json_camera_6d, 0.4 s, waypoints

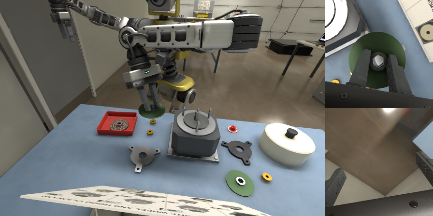R -517 -387 821, -2 82 58, 71 42 -57, 110. L -34 -9 491, 25 93 28, -74 37 -56, 26. Base. Camera 498, 2 -82 -57
{"right": {"position": [-0.517, -0.387, 0.821], "rotation": [0.705, -0.397, 0.587, 0.709, 0.417, -0.569], "gripper": 0.110}, "left": {"position": [-0.034, -0.009, 0.491], "rotation": [0.622, 0.068, -0.780, -0.742, 0.370, -0.559], "gripper": 0.026}, "base": [0.000, 0.000, 0.000]}

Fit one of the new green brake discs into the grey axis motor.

{"right": {"position": [-0.517, -0.387, 0.821], "rotation": [0.705, -0.396, 0.588, 0.709, 0.417, -0.569], "gripper": 0.110}, "left": {"position": [-0.034, -0.009, 0.491], "rotation": [0.622, 0.068, -0.780, -0.742, 0.370, -0.559], "gripper": 0.016}, "base": [-0.025, -0.003, 0.215]}
